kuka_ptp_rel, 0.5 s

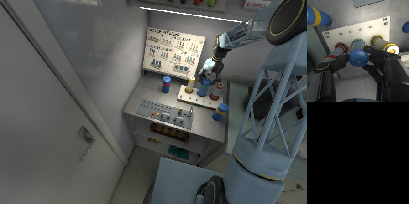R joints 6 40 13 93 -10 49 -60, 773 36 977, -2 0 -100, 33 94 0, 51, tips 0 -35 175, 30 24 176, 0 39 178, -30 24 176. Torso joints 532. Base. Camera 10 221 1674, 57 15 -81, 25 -97 0

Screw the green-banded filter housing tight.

PTP_REL {A1 -8.51, A2 -0.55, A3 -12.39, A4 0.16, A5 10.54, A6 -0.92, A7 43.63}
GRIP(36.1)
SET_thumb({thumb_x 0.0, thumb_y 0.9, thumb_z -0.7})
SET_middle({middle_x 0.0, middle_y 3.6, middle_z 0.7})
SET_ring({ring_x 0.0, ring_y -1.7, ring_z -0.4})
